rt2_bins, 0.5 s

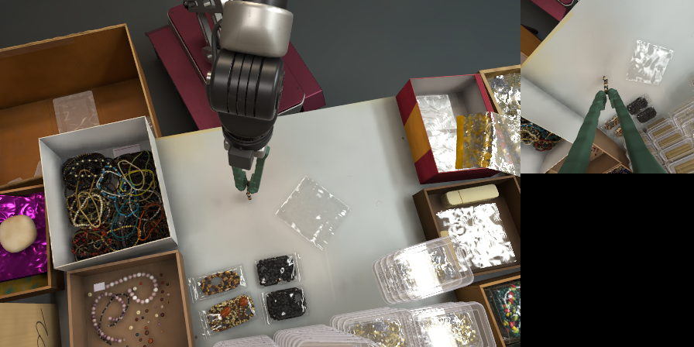R 660 -332 871, 14 -2 -99, 69 72 9, 4. Camera 828 -460 1506, -26 23 -94, 48 87 8

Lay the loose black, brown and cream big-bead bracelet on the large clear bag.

0 174 185 117 132 107 75 252
